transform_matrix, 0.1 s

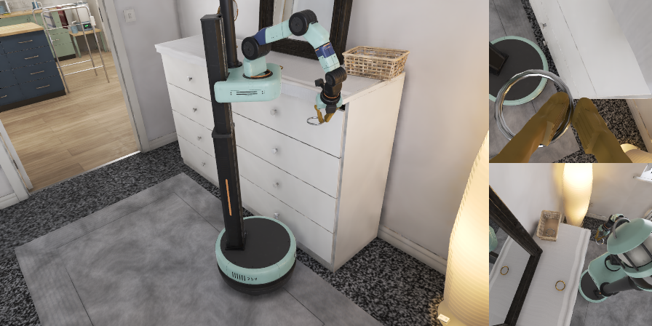R 312 -76 936, -8 48 -87, 99 17 0, 6. Camera 175 -1303 1495, -13 84 -52, 99 10 -7
matrix: -0.145 0.986 -0.085 0.312 0.858 0.167 0.485 -0.076 0.492 -0.003 -0.871 0.936; gripper: 0.006

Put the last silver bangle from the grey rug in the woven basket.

matrix: -0.144 0.985 -0.091 0.311 0.855 0.170 0.490 -0.076 0.499 -0.007 -0.867 0.986; gripper: 0.000
